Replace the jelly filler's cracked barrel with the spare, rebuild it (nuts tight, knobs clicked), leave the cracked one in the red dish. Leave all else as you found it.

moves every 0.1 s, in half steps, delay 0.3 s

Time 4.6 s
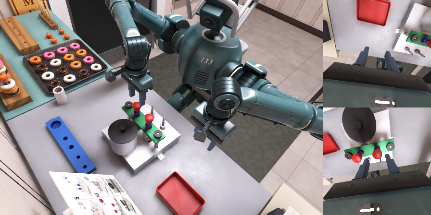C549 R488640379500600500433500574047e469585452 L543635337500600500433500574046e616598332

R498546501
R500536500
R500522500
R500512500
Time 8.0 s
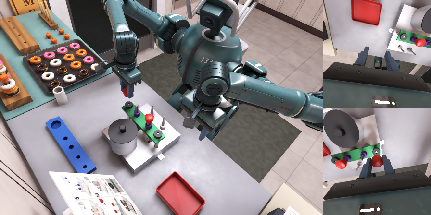C549 R476646392499600500434499575031e460588466 L533628344500600500433500574046e606589335

R452576550e473532550 L440506541
R457578545e478532542 L440510541
R461582540e478536538 L442514540
R467586535e479540528 L442518540
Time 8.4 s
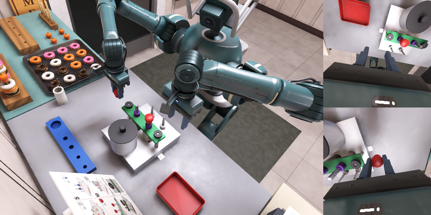C549 R465662404499600500433499575031e453595477 L519629353501600500433500575046e593583338

R473586529e483536519 L444522539498500501500
R482572517 L450528533
R492552507498500501500 L460532527
R498536501 L475528516
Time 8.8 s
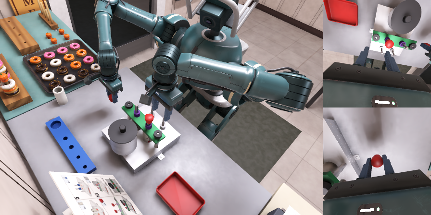C549 R458680412499600501433499575031e448604483 L507633362501600500433501575046e579581342

R500524500 L489520509
R500512500 L497510502
hold
hold
